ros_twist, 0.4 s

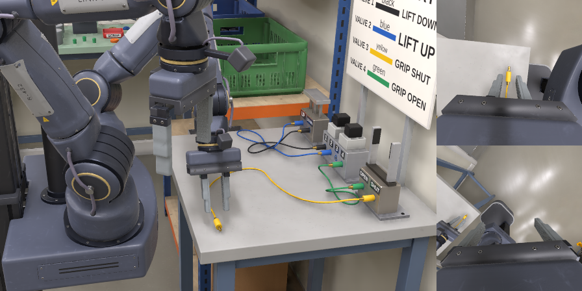R 182 -431 330, 0 0 -100, -60 -80 0, 110. L 297 -129 50, 1 -34 -94, -100 -1 0, 29. Base. Camera 66 -1150 663, 20 89 -41, 98 -22 1

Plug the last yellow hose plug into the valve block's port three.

right_twist: {linear: {x: 0.000, y: 0.000, z: 0.000}, angular: {x: 0.00, y: 0.00, z: 0.00}}
right_gripper: {position: 0.110}
left_twist: {linear: {x: 0.003, y: 0.000, z: -0.040}, angular: {x: 0.00, y: 0.00, z: 0.00}}
left_gripper: {position: 0.029}
cmd_vel: {linear: {x: 0.000, y: 0.000}, angular: {z: 0.000}}
